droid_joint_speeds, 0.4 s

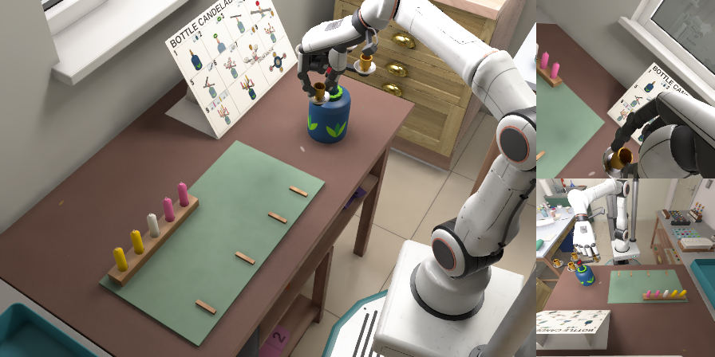R joints 42 -12 105 7 72 -69, 474 -228 1027, 0 1 -100, 100 0 0, 0, tips 4 52 176, 38 80 177, 9 63 98, -14 59 88, -31 57 80. Torso joints 321. Camera 187 834 1934, 24 -62 -75, -93 -37 1

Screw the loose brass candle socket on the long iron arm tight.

[0.00, 0.00, 0.00, 0.00, 0.00, 0.00, 1.00, 0.014, -0.004, -0.003, -0.007, 0.004, -0.001, 0.000, 0.000, 0.000, 0.000, 0.000, 0.000, 0.000, 0.000, 0.000, 0.000]
